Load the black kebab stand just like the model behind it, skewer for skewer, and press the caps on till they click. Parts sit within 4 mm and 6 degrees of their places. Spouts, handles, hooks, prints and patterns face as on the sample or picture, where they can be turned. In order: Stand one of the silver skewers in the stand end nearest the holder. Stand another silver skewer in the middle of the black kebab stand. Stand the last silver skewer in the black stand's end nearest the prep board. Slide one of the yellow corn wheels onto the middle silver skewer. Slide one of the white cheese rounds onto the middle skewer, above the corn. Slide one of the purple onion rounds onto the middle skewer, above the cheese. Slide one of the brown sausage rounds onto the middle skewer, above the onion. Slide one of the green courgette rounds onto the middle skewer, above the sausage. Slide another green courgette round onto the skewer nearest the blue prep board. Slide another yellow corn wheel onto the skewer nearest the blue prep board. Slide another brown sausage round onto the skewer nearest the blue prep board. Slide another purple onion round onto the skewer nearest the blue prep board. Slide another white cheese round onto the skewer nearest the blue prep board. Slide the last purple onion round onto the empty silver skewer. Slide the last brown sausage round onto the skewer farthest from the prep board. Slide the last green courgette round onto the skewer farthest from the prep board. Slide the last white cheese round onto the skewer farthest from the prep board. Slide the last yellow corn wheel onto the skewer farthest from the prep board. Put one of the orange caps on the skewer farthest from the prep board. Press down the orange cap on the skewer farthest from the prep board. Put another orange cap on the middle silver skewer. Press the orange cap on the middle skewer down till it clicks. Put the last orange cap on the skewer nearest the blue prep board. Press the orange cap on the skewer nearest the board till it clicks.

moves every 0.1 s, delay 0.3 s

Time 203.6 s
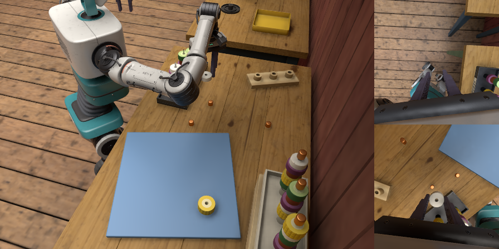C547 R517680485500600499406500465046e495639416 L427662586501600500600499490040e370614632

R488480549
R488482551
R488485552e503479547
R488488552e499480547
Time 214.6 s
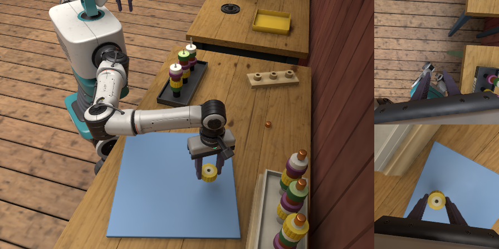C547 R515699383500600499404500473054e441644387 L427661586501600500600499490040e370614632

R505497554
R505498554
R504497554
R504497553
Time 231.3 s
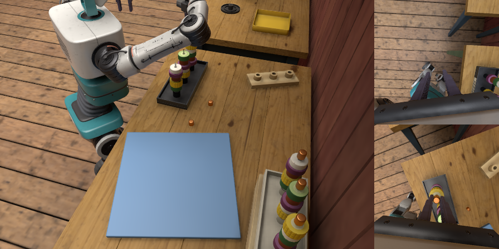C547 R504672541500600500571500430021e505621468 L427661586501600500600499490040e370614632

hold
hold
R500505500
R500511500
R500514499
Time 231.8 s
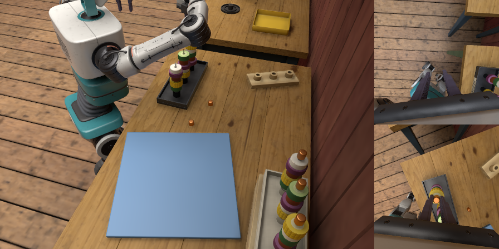C547 R504673541500600500571500430021e506622468 L427661586501600500600499490040e370614632

R501519499
hold
R501519499
hold
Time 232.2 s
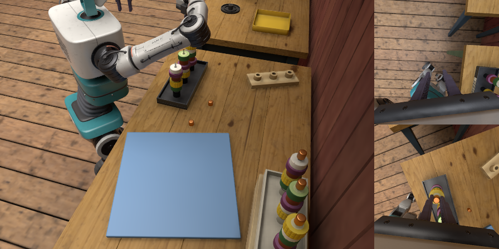C547 R503674541500600501571500430021e506622467 L426661586501600500600499490040e370614632

hold
R501510499
R501502499
R501496500
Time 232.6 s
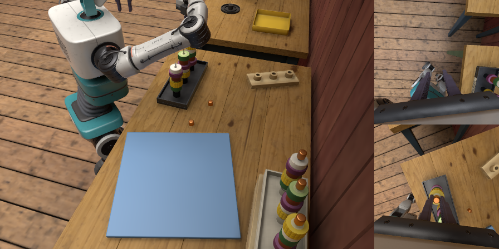C547 R503674541501600502571500430021e506622467 L426662586501600500600499490040e370614632

R500492499
R499491499
hold
hold
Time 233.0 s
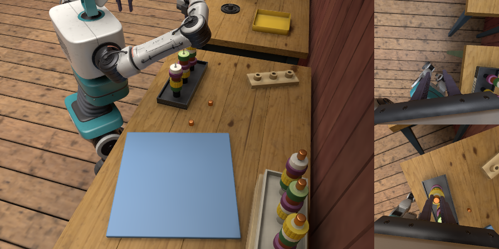C547 R504674541500600500571500430021e506622468 L427662586501600500600499490040e370614632

hold
hold
R499503500
R500506500499500500513
hold
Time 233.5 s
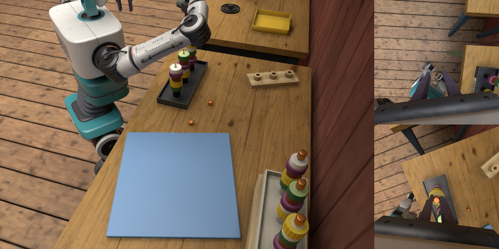C547 R504672541500600500571500430021e506622468 L427661586501600500600499490040e370614632

R500501500
hold
hold
hold
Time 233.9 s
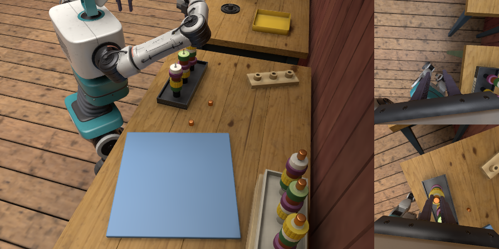C547 R504674541500600500571500430021e506622468 L427661586501600500600499490040e370614632

R500500500
R500494500
R499489500
R499487500
R500487500
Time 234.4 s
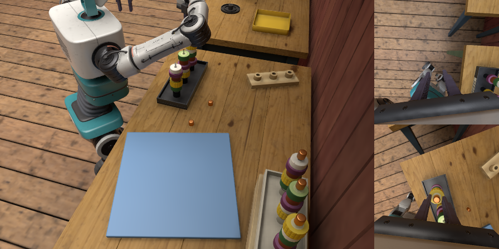C547 R504673541500600500571500430034e506622468 L427661586501600500600499490040e370614632

R500492500
hold
hold
R500500500500500500466
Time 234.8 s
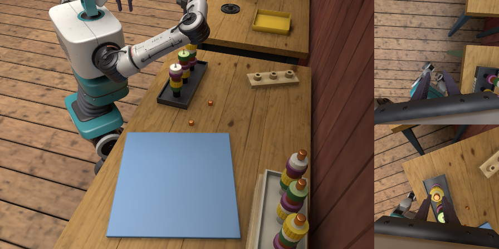C547 R504668541500600500571500430034e505620469 L427661586501600500600499490040e370614632

hold
hold
hold
hold
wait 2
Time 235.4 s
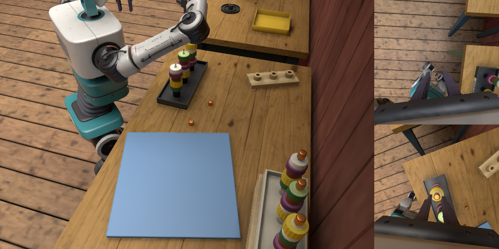C547 R503667541500600500571500430019e505620469 L427661586501600500600499490040e370614632

hold
R500503500e499498498
R500507500
R501509500
R501511500
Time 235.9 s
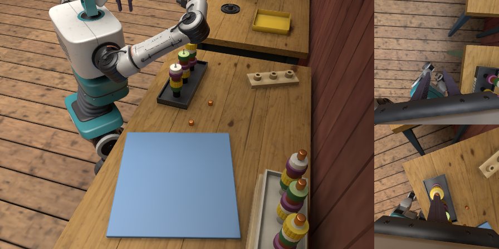C547 R503668541500600500571500430000e505620469 L427661586501600500600499490040e370614632

R500512500
R500516499
R501518499
R502519500
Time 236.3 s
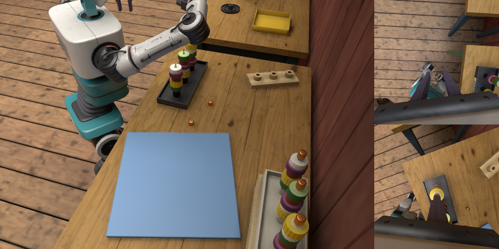C547 R503670541500600500571500430000e505620468 L426661586501600500600499490040e370614632

R502515500
R502508500
R502502500
R501495499
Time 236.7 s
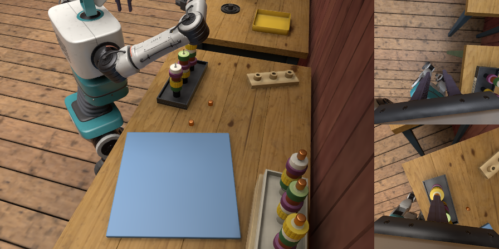C547 R503670541501600501571500430000e505620468 L426661586501600500600499490040e370614632

R500492499500500500534
R499494500
hold
hold
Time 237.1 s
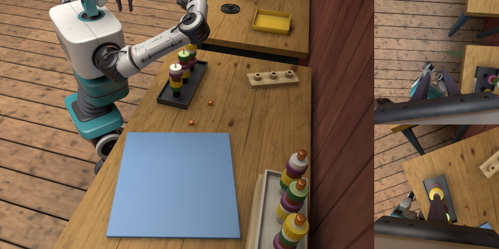C547 R504668541500600500571500430000e505620469 L427662586501600500600499490040e370614632

hold
hold
hold
hold
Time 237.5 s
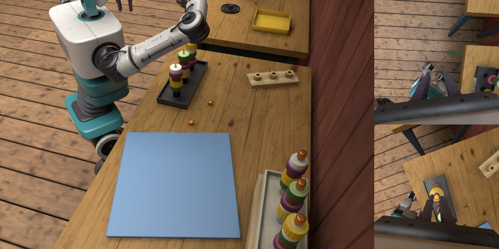C547 R504668541500600500571500430030e504620469 L427661586501600500600499490040e370614632

R500504500
R500509500
R500513500
R500514500
R500511500
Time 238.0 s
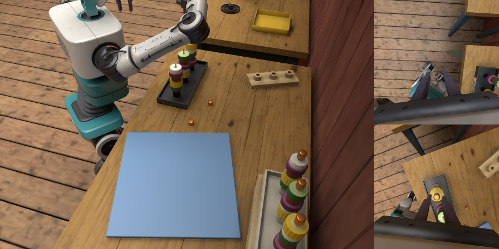C547 R504669541500600500571500430034e505620469 L427661586501600500600499490040e370614632

hold
hold
R500500500500500500466
hold
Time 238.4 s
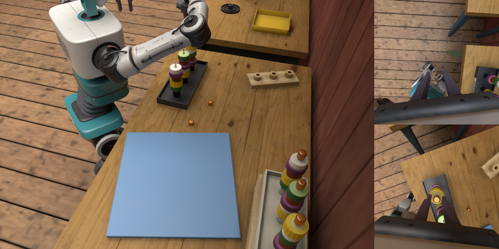C547 R503674541500600500571500430034e506622468 L427661586501600500600499490040e370614632

hold
hold
hold
hold
hold
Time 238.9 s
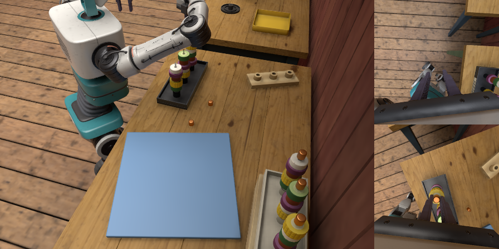C547 R504674541500600500571500430021e506622468 L427661586501600500600499490040e370614632

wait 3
R500496500
R500492500
R500492500
hold
R500498500
hold
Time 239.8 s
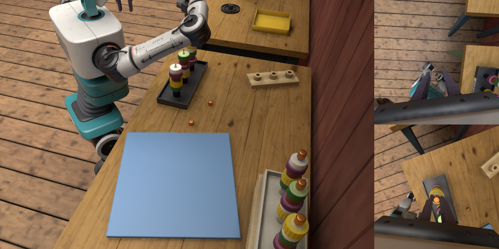C547 R504672541500600500571500430021e506622468 L427662586501600500600499490040e370614632

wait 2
R500503500e499497498
R500507500500500500515e500500498
R500506500
hold
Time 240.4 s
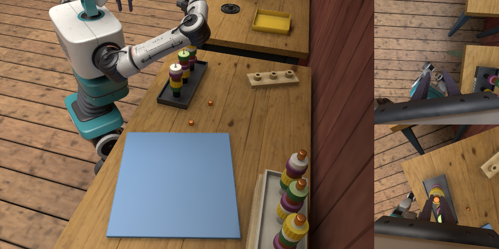C547 R504672541500600500571500430021e505622468 L427661586501600500600499490040e370614632

hold
hold
hold
R500498500
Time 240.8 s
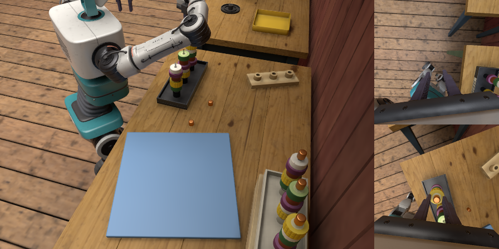C547 R504673541500600500571500430036e506622468 L427661586501600500600499490040e370614632

R500489500
R501480497
R508482481500501500500
R517491464500503500500
R522504455500504500500e503508458
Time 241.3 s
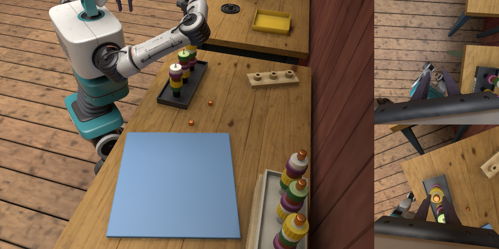C547 R504671541500600500571500430036e505621468 L427662586501600500600499490040e370614632

R522516455500504500500e502514456
R520525457500504500500e501519457
R520530459499504500500e499522460
R519532460499503500500e497522463
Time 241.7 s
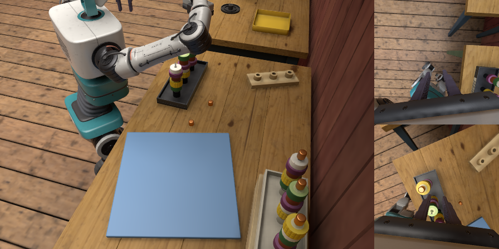C547 R510667528500600500569500427036e505622456 L427661586501600500600499490040e370614632

R518533461500503500500e494522464
R517533461500504500500e491521464
R514534459499504500500
R509533459499503500500
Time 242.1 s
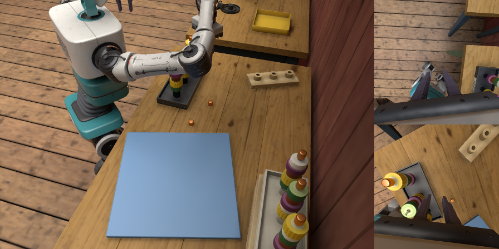C547 R519682508500600500564500423036e505631438 L427661586501600500600499490040e370614632

R504533460500503500500
R501532469500503500500
R499529479
R499521490
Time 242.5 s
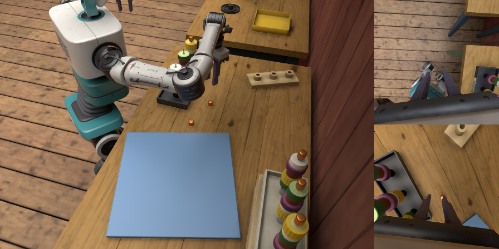C547 R524696490500600500560500420036e500641422 L427661586501600500600499490040e370614632

R499513497
R500507500
R500503501
hold
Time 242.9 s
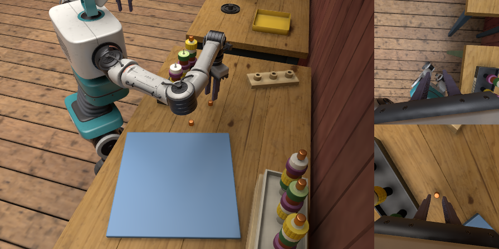C547 R524707482500600500558500419036e494647414 L427661586501600500600499490040e370614632

hold
R500509500
R501519500
R501521500
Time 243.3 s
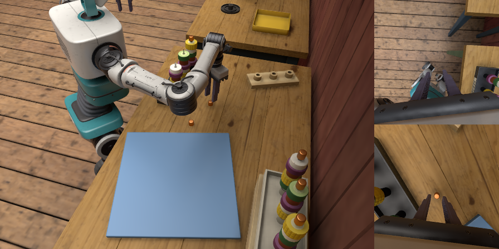C547 R524709482500600500558500419036e494648414 L427662586501600500600499490040e370614632

R500518500
R500511500
hold
hold
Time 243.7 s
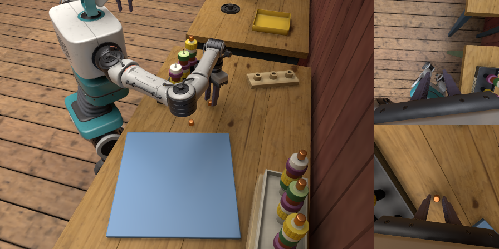C547 R524716482500600500559500419036e495649414 L427661586501600500600499490040e370614632

R500499500500500500464
hold
R500500500
hold
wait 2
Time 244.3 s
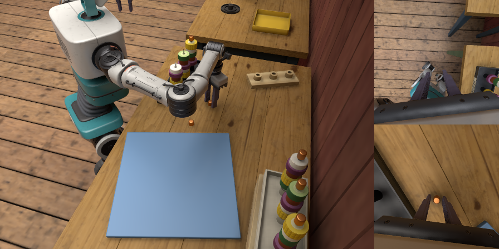C547 R524718482500600500558500419036e495650413 L427661586501600500600499490040e370614632

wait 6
R500497500
R500489500
R499479501
R496467505e501489502
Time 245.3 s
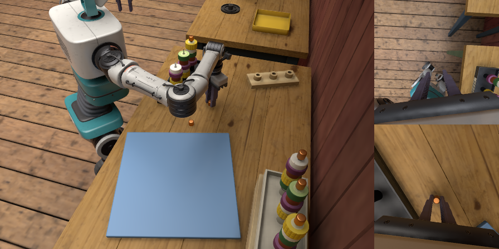C547 R524718482500600500558500419021e495650413 L427662586501600500600499490040e370614632

R492458510e504484507
R487457516500497500500
R482459521500494500500
R480461524499494501500
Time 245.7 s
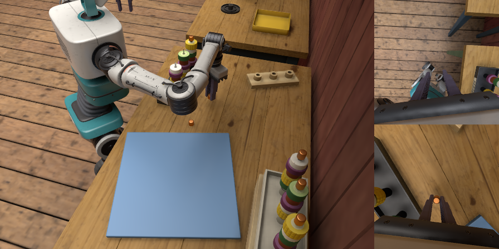C547 R523706484500600500558500419021e495647414 L427661586501600500600499490040e370614632

R479462525500494501500
R479462526500494500500
R479462526500494500500
R478463526500494501500e505474527
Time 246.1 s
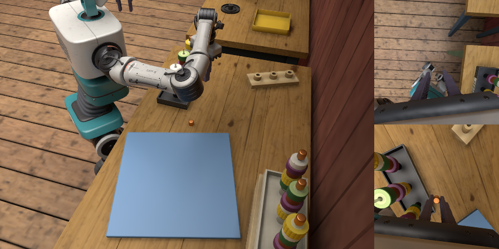C547 R515688493500600500565500424021e499640421 L427661586501600500600499490040e370614632

R477465527500494501500e503474527
R476469529500494500500e502475530
R476475530501494500500e501478530
R480488525501495500500
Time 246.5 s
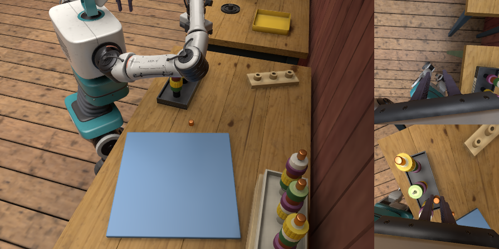C547 R506672504500600499571500430021e502630432 L427661586501600500600499490040e370614632

R485501518500497500500
R492508509500498501500
R498508503
R500506500
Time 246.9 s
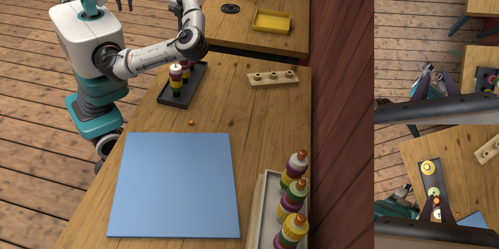C547 R497664516500600500577499436021e503620444 L426662586501600500600499490040e370614632

hold
R500501500
hold
hold
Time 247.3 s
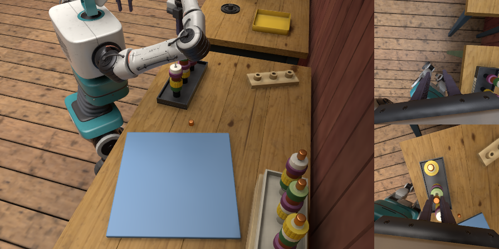C547 R495667518499600500578500437021e504621447 L427661586501600500600499490040e370614632

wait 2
R501505501
R502510501
R502511500
R501510500
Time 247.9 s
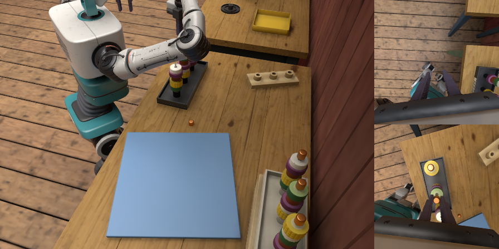C547 R495667518500600500578500437021e504621446 L427661586501600500600499490040e370614632

R500509500
R500507500
R500504500
hold
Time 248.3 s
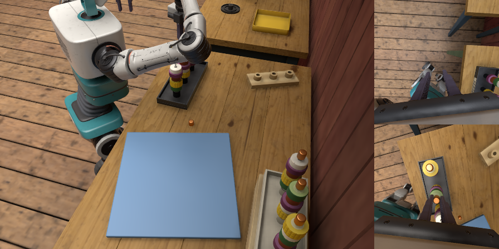C547 R496672518500600500578500437021e504623446 L427661586501600500600499490040e370614632

hold
R500500500500500500513
hold
hold
hold
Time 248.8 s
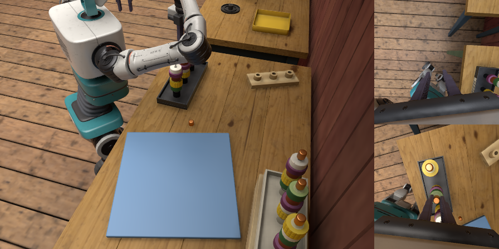C547 R496673518500600500578500437021e505624446 L427661586501600500600499490040e370614632

R500499500
R500495500
R499490500
R499487500
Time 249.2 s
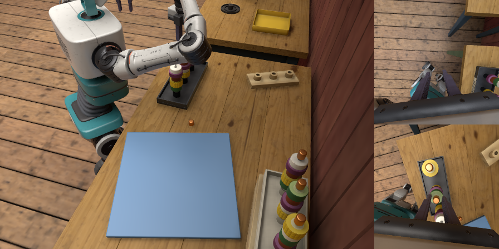C547 R496673518500600500578500437034e505624446 L427661586501600500600499490040e370614632

R500488500
R501493500
hold
hold
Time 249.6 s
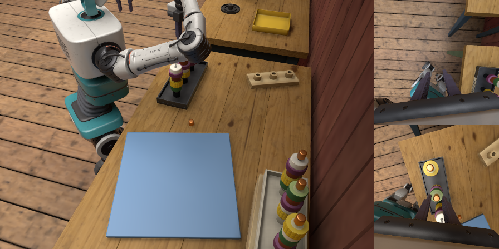C547 R496669518500600500577500437034e504623446 L427661586501600500600499490040e370614632

R499500500500500500466
hold
R500500500
hold
hold
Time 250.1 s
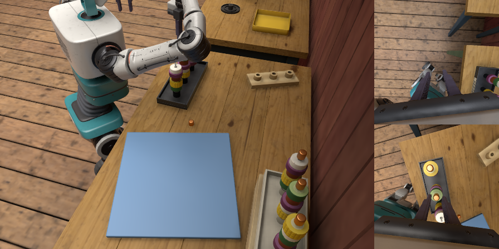C547 R496668518500600500577500437034e504622447 L427661586501600500600499490040e370614632

hold
R500501500e498497498
R500506500
R500511500
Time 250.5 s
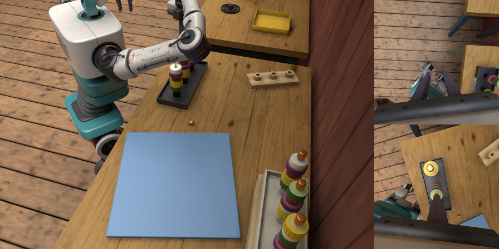C547 R496668518500600500578500437000e504622447 L427661586501600500600499490040e370614632

R500514500
R500516500
R501517499
R501516499
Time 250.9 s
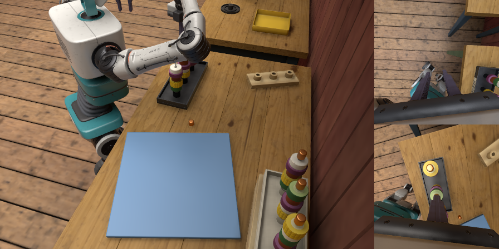C547 R496669518500600500577500437000e504622446 L426661586501600500600499490040e370614632

R502510499
R502504499
R501498500
R500493500500500500534
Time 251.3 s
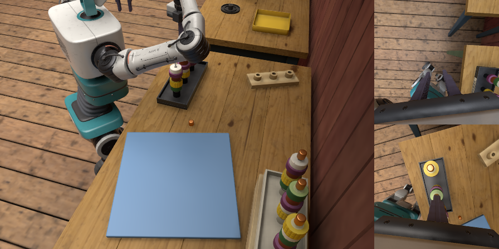C547 R495670518500600501577500437000e504623446 L426662586501600500600499490040e370614632

R499493500
hold
R500499500
hold
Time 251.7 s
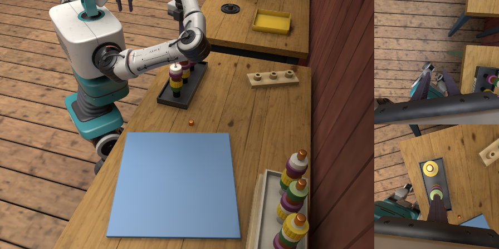C547 R496668518500600500577500437000e504622446 L427662586501600500600499490040e370614632

hold
R500501500
R500506500
R500512500
R500514500
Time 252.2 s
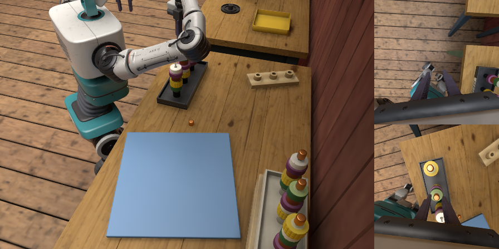C547 R496668518500600500577500437034e504622446 L427661586501600500600499490040e370614632

R501513500
hold
R500502500
hold
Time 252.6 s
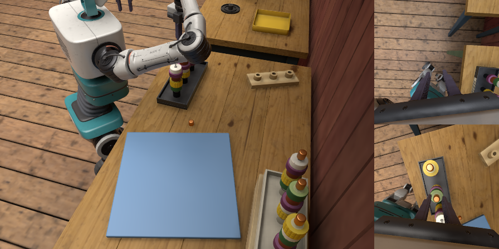C547 R496672518500600500577500437034e505624446 L427661586501600500600499490040e370614632

R500500500500500500466
hold
hold
hold
hold
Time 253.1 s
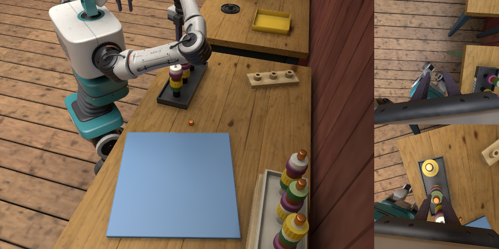C547 R496673518500600500577500437034e505625446 L427661586501600500600499490040e370614632

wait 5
R500496500
R500492500e497494500
R500493500
hold
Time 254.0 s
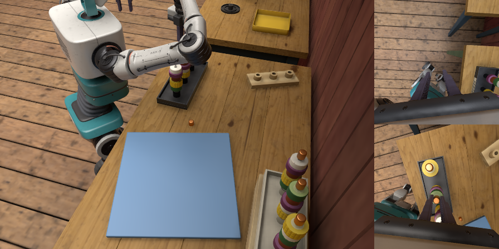C547 R496673518500600500577500437021e505625446 L427661586501600500600499490040e370614632

R500498500
hold
hold
hold
